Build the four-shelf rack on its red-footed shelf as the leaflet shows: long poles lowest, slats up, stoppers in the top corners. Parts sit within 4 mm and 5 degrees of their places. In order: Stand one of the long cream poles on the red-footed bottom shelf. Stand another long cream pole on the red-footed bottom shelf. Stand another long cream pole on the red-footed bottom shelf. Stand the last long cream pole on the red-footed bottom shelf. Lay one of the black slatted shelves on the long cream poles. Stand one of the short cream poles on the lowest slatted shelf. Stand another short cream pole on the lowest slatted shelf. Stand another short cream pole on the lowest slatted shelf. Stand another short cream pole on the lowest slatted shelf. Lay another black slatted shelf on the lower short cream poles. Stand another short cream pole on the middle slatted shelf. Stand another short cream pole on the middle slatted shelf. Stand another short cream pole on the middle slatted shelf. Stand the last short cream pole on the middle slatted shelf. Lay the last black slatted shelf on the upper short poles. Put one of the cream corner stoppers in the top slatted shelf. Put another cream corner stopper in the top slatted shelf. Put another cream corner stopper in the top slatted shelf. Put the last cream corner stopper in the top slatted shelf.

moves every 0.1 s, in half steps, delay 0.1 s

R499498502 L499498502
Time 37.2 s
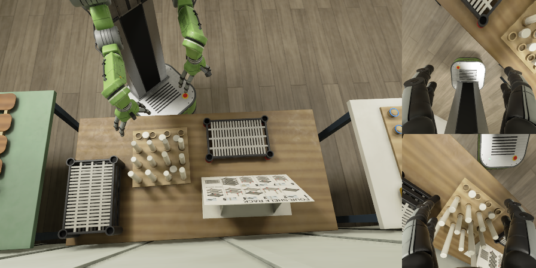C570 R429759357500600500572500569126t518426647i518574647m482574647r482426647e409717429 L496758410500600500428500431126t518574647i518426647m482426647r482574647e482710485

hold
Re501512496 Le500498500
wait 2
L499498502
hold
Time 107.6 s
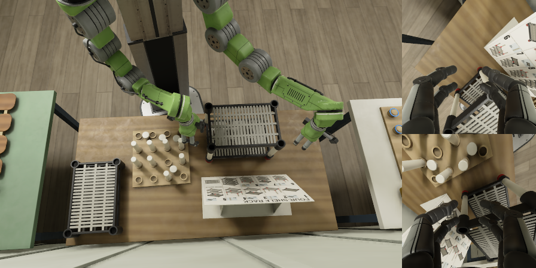C570 R495759339520598495529499596040t519472647i518528646m482528647r482472646e431730390 L614753339507600494433500426047t518532646i518469647m482469646r482531646e553704394

R457516481502464516500 L541494589505472505500i500498500
R455516483502464516500 L539494590503470505500m500499500
R456514485500466518500 L539492592503470505500
R456514487498466519500 L537490592503470505500
R457514491498466519500 L535488592505468505500
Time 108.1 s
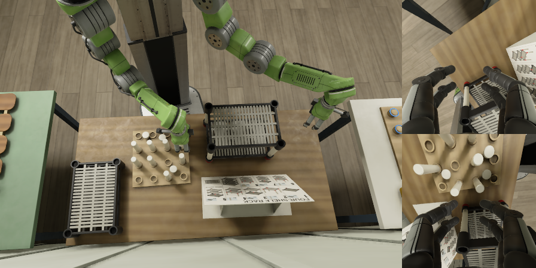C570 R484762335509600500501500600040t519472647i518528646m482528647r482472646e430727388 L624752360504600497453499412051t518534647i518467647m482467647r482533647e557704402

R455514492496466517500 L531488593504468507500
R454512494496466517500 L531486593504470507500
R454512496494466520500 L529486594504470507500
R455512500492468520500 L527484594504470507500
R453512502492468518500 L526484595502470508500
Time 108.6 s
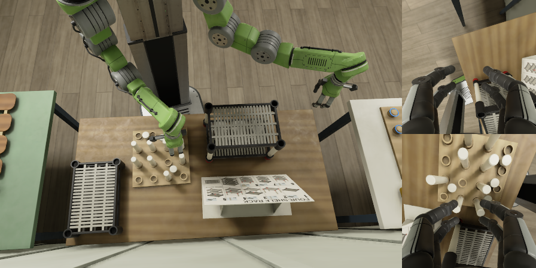C570 R471767332490599497467500594040t519472647i518528646m482528647r482472646e427724391 L634749386497600501482500402051t518534647i518466647m482466647r482533647e565700413

R451512503492468518500 L524480595501472506500
R451512503490468519500 L522480596502472508500
R450510507488468519500 L520476596500474508500
R449510510488468519500 L518476596500474508500
R447510510486468518500 L513476595499476506500
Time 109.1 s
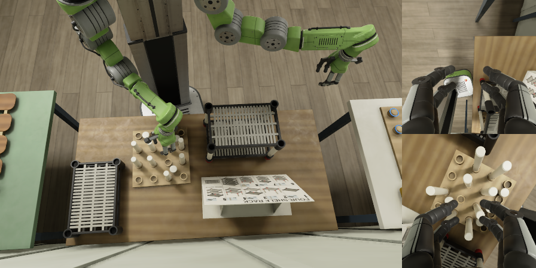C570 R459769333477596483441500581040t519472647i518528646m482528647r482472646e420725400 L640744411489599499507500400051t518534647i518466647m482466647r482533647e572693424

R445512510485468516500 L511474596501478506500e524464544
R442512515485468516500 L509472596499480506500e522460544
R440510518483468514500 L507470595499482504500e521458547
R437510520481468515500 L503470596499484504500
R433510523482470512500 L501466594501486504500
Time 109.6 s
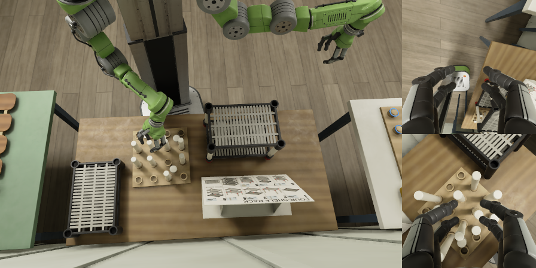C570 R444772336472589463420500560040t519472647i518528646m482528647r482472646e405727415 L644738436484599496526500403051t518534647i518466647m482466647r482533647e577683436

R431512530482470510500 L498468591500492502500
R429514532482470510500 L496470583
R443516529485476507500 L492478565
R460516521491484504500 L494484544
R480512511 L495494522
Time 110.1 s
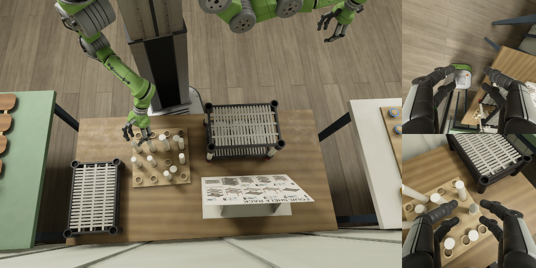C570 R429775343477580445408500539040t519472647i518528647m482528647r482472646e388722432 L643731456483598494530500405051t518534647i518466647m482466647r482533647e579677445

hold
Re496522501
Re498522500 Le502498500
Re500514498 Le502508500
R496500501
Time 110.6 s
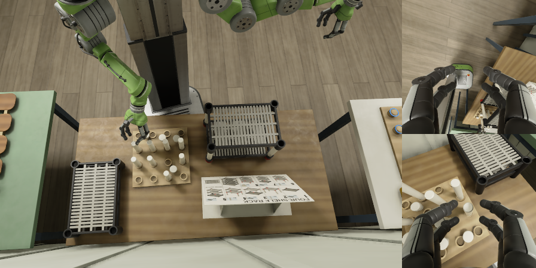C570 R427776343477579443407500537040t519472647i518528647m482528647r482472646e387724433 L643731458483598495530500405051t518534647i518466647m482466647r482533647e579677446

hold
R498502498t500503500i500497500m500497500r500502500e500488498
R500514498t500504499i500495499m500495499r500504499
R500528498t500513496i500483495m500482495r500517495
R500544498t500502500i500498500m500498500r500503500
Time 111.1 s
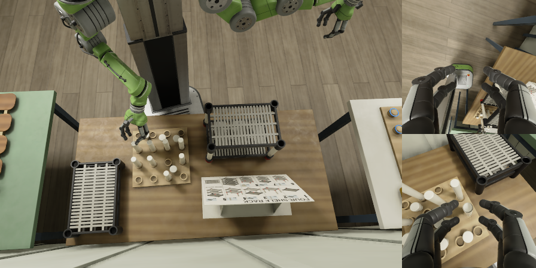C570 R427778343477579443407500538034t519475646i518525646m482525646r482474646e387723433 L643731458483598495530500405051t518534647i518466647m482466647r482533647e579677446

R500550498t500507498i500490498m500490497r500509498
R500544498t500495502i500507503m500507502r500494503
R498532500
R498520500t499495502i500506502
R498510500t500501501i500498501m500499501r500502501
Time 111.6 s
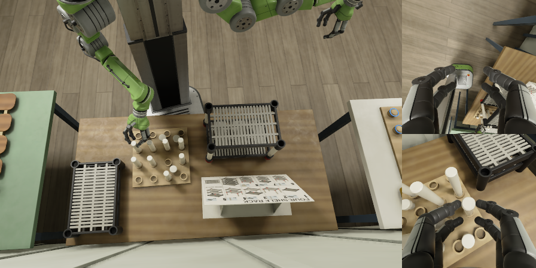C570 R427788343477579443407500538030t519477646i518523647m482522646r482478646e388725432 L643731458483598495530500405051t518534647i518466647m482466647r482533647e579677446

Rt500505500i500495500m500496501r500505500
Ri500494500
R498500500500498500500t500506500i500494500m500495500r500506500
Rt500501500i500497500m500494500r500505500
Rt500512495i500482492m500483493r500517493
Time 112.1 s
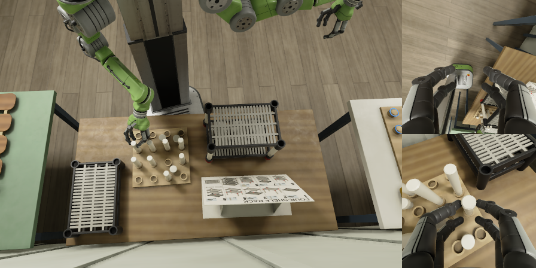C570 R428789343477579443407500537023t519481647i518519647m482519647r482482647e388725432 L643731458483598495530500405051t518534647i518466647m482466647r482533647e579677446

Rt500523488i500466481m500469483r500531483
Rt500528486i500461477m500467479r500533479
Rt500525487i500465480m500478486r500522486
R500500498t500525488i500464481m500478487r500522487
R499500496i500465481m500479488r500521488
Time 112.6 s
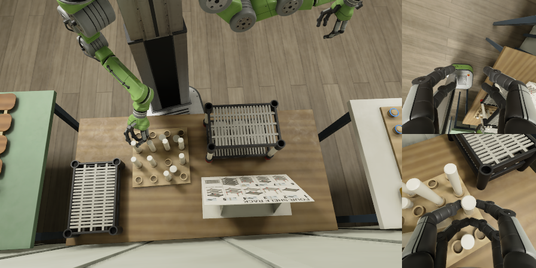C570 R427789343477579443407500537018t519483646i518517646m482505642r482495642e388725432 L643731458483598495530500405051t518534647i518466647m482466647r482533647e579677446

hold
hold
hold
R500478500t500524489i500466482m500479488r500520488
R500454500
R503428495
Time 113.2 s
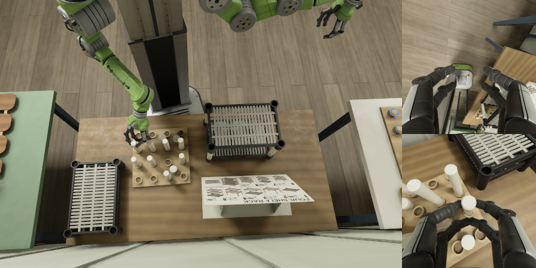C570 R428788343477579443407500537018t519483646i518517646m482506642r482495642e388725432 L643731458483598495530500405051t518534647i518466647m482466647r482533647e579677446

R509412488t500523489i500467483m500480489r500519489
R525404476500498500500
R542406466500496500500e534518460 Le502498500
R557412462500490500500e543520447
R568420464500486500500e548514442
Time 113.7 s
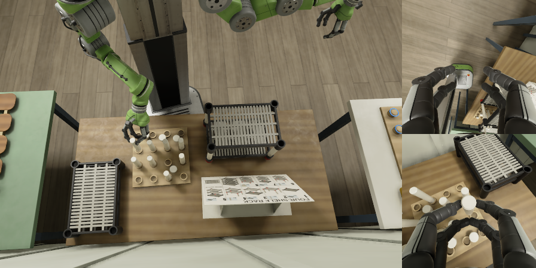C570 R433766338479579443406500535018t519483646i518517646m482506642r482495642e392724428 L643731458483598495530500405051t518534647i518466647m482466647r482533647e579677446

R576428466500482500500
R581436469500478500500
R588442474500476500500
R594448479500476500500
R596452482500474500500
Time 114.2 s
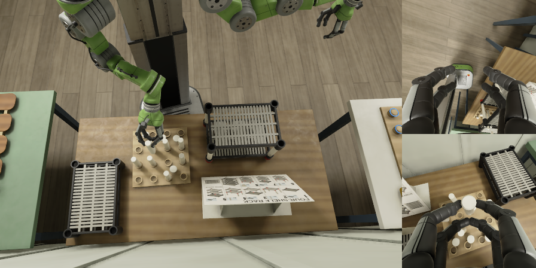C570 R456746329490579440401500517018t519483646i518517646m482506642r482495642e409726410 L643731458483598495530500405051t518534647i518466647m482466647r482533647e579677446

R599458486500470498500
R602462489500468498500
R603466491500468498500
R603470493502468498500
R604474497502468498500
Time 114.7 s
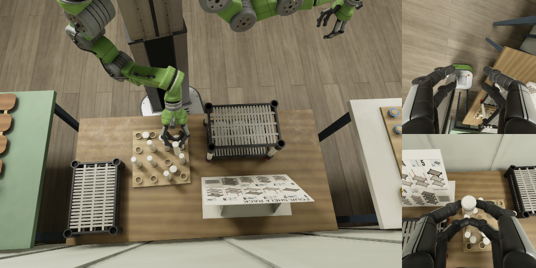C570 R481737326504579439400499493018t519483646i518517646m482506642r482495642e421724401 L643731458483598495530500405051t518534647i518466647m482466647r482533647e578677446

R604478499500468498500
R607482502500466498500
R607486502500466498500
R608488504500466498500
R606490507500466498500
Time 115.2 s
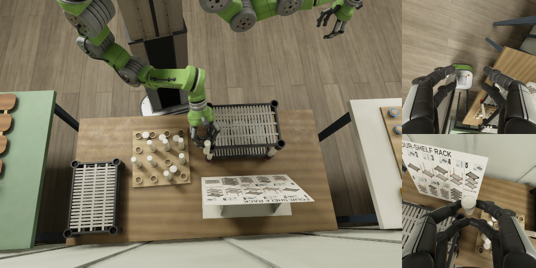C570 R510731325520579443406499465018t519483646i518517646m482506642r482495642e438720393 L643731458483598495530500405051t518534647i518466647m482466647r482533647e578677446

R607492509499468496500
R607496511501468496500
R607498513502468498500
R608498515500470498500
R608500515499472496500
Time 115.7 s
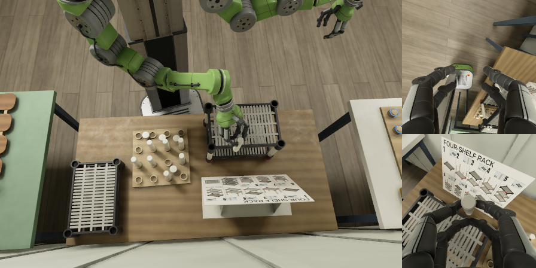C570 R542730328537580452421499438018t519483646i518517646m482506642r482495642e457712386 L643731458483598495530500405051t518534647i518466647m482466647r482533647e578677446

R608504516499474496500
R606506517500476498500
R605508519502478498500
R603510522501480496500
R593512520501482496500
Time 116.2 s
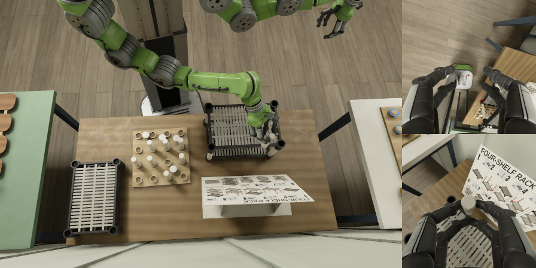C570 R568731332545580460435499424018t519483646i518517646m482506642r482495642e471704383 L643731458483598495530500405051t518534647i518466647m482466647r482533647e578677446

R576514520499486496500
R546516512
R518518506500496498500
R502512502
R496506501
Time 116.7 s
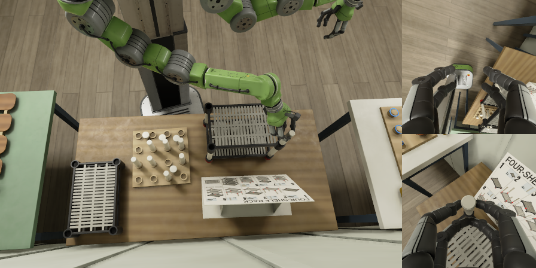C570 R586735335549580465442499418018t519483646i518517646m482506642r482495642e482695382 L644731458483598495530500405051t518534647i518466647m482466647r482533647e578677446

hold
hold
hold
hold
R497498503
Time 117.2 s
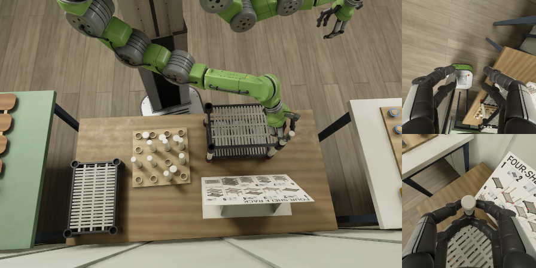C570 R586736335550579465443500418018t519483646i518517646m482506642r482495642e481696382 L644731458483598495530500405051t518534647i518466647m482466647r482533647e578676446

R495496503
hold
hold
hold
R498504500
R498512500
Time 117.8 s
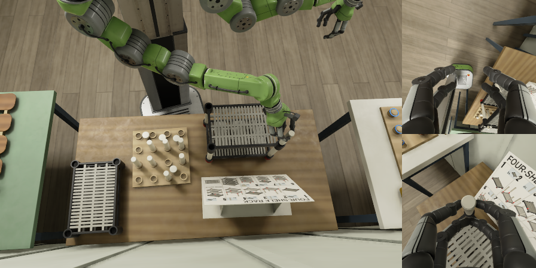C570 R586735335550579465443500418018t519483646i518517646m482506642r482495642e481696382 L643731458483598495530500405051t518534647i518466647m482466647r482533647e578677446

R496520501
R496524501
R496528501
R497524503
R497514503
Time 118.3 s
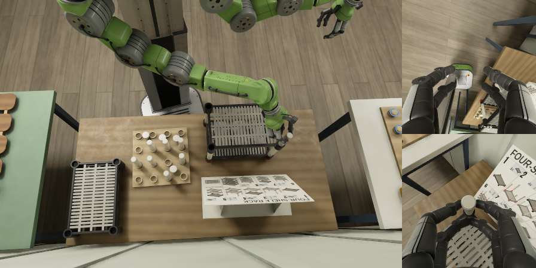C570 R586742335550579465443500418018t519483646i518517646m482506642r482495642e481698382 L643731458483598495530500405051t518534647i518466647m482466647r482533647e578676446

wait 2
Rt500517493i501475489m500485493r500514493
Rt500506498i500491497m500495498r500505498
R498500500502500500500t500499500i500501500m500501500r500499500
Rt500499500i500501500
Rt500498500i500501500m500501500r500499500
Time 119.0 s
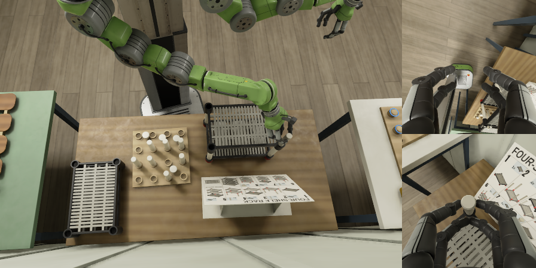C570 R586743335550579466443501418022t519481646i518519647m482507643r482493643e481698382 L643731458483598495530500405051t518534647i518466647m482466647r482533647e578677446

R496496501t500498500i500502500m500502500r500498500
R496476501t500494500i500505500m500508501r500492501
R497458503t500489500i500511500m500518503r500482503
R497454503t500484500i500515500m500524503r500476503
R490462502i500513500m500521503r500478503
